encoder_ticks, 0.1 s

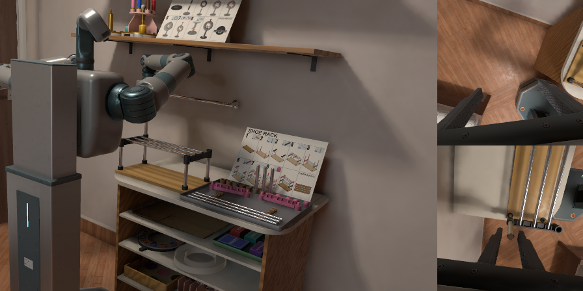R joints 109 -11 -100 61 -68 88 -18, 618 178 287, 0 0 -100, -100 5 0, 36. L joints 93 84 -75 123 -80 105 -117, 419 482 260, 0 0 -100, 39 -92 0, 128. Torso joints 665. Base. Camera -956 -1132 602, 85 47 -22, 50 -86 8
3284,1928,916,2736,1276,3049,1844,36,3103,3004,1192,3444,1135,3237,714,128,665,0,0,2048

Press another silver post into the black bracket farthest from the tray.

3306,1948,930,2745,1289,3073,1837,36,3103,3003,1192,3444,1135,3238,715,128,665,0,0,2048
